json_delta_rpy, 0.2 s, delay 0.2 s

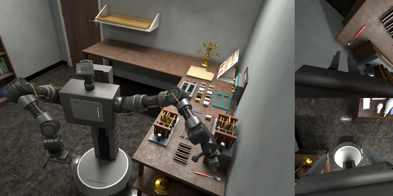R 455 -34 93, 0 0 -100, 0 -100 0, 110. L 364 799 202, -8 37 -92, -98 -19 1, 24. Base. Camera 1015 492 1063, -81 -9 -58, -15 99 6

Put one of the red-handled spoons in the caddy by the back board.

{"left": {"position": {"x": -7.7, "y": 3.3, "z": -11.1}, "rotation": {"roll": -2.1, "pitch": -4.1, "yaw": 14.3}}}
